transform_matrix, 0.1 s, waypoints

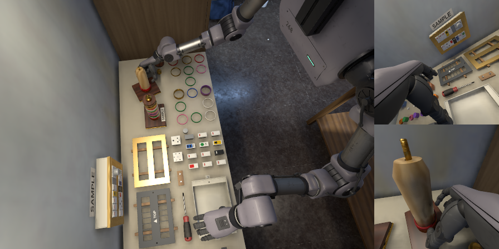R 524 -380 64, 29 50 -82, 80 -59 -8, 37, tips 15 11 116, 24 81 118, 5 44 65, -12 42 57, -28 40 53. L 434 359 258, 0 0 -100, -100 0 0, 96, tips 15 12 123, 26 -105 124, 5 -106 125, -16 -106 122, -40 -102 103. Base. Camera 505 304 1062, -11 -34 -93, -95 30 0
right matrix: 0.526 0.801 0.288 0.524 0.630 -0.594 0.501 -0.380 0.572 -0.082 -0.816 0.064; gripper: 0.037; thumb: 0.015 0.011 0.116; index: 0.024 0.081 0.118; middle: 0.005 0.044 0.065; ring: -0.012 0.042 0.057; little: -0.028 0.040 0.053
left matrix: 0.000 -1.000 0.000 0.434 -1.000 0.000 0.000 0.359 0.000 0.000 -1.000 0.258; gripper: 0.096; thumb: 0.015 0.012 0.123; index: 0.026 -0.105 0.124; middle: 0.005 -0.106 0.125; ring: -0.016 -0.106 0.122; little: -0.040 -0.102 0.103
base: 0.000 0.000 0.000

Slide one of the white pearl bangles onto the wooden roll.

right matrix: 0.528 0.798 0.289 0.483 0.627 -0.596 0.501 -0.394 0.572 -0.084 -0.816 0.067; gripper: 0.044; thumb: 0.015 0.006 0.123; index: 0.024 0.087 0.125; middle: 0.005 0.044 0.072; ring: -0.012 0.040 0.064; little: -0.027 0.038 0.058
left matrix: 0.000 -1.000 0.000 0.433 -1.000 0.000 0.000 0.359 0.000 0.000 -1.000 0.258
